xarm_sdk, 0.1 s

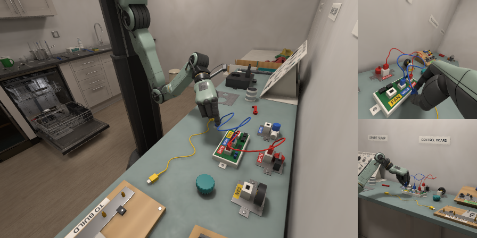R 637 58 95, 37 10 -92, 68 -70 20, 5, tips 20 38 148, 21 71 150, 8 54 75, -13 52 67. Base. Camera 1008 -336 459, -72 42 -56, 54 84 -6
arm.set_servo_cartesian([637.1, 57.6, 95.4, 167.6, -19.1, 48.4])
arm.set_gripper_position(39)
arm.move_thumb(19.5, 38.3, 148.3)
arm.move_index(21.2, 71.0, 150.1)
arm.move_middle(8.0, 54.4, 75.2)
arm.move_ring(-13.5, 52.1, 66.9)
base.move(0.0, 0.0, 0.0)

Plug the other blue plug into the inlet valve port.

arm.set_servo_cartesian([643.9, 104.9, 99.3, 168.9, -27.4, 43.9])
arm.set_gripper_position(0)
arm.move_thumb(22.6, 62.1, 140.2)
arm.move_index(25.2, 47.4, 141.0)
arm.move_middle(8.0, 54.5, 75.2)
arm.move_ring(-13.5, 52.2, 66.8)
